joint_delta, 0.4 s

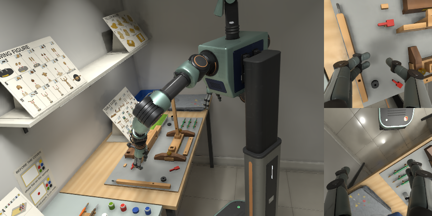R joints 5 0 107 0 -112 -90, 433 -237 162, 0 0 -100, 0 100 0, 126, tips 0 -75 146, 12 74 147, -12 74 147. L joints -47 75 106 57 -31 135, 329 471 107, 30 -9 -95, 33 -93 19, 35, tips 0 27 145, 12 -26 147, -12 -26 147. Torso joints 874. Base. Camera -767 1035 992, 75 -51 -42, -62 -77 -15

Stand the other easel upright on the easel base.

R500500499500500500500 L642408399551252427501t500500500i500500500m500500500 B500500500
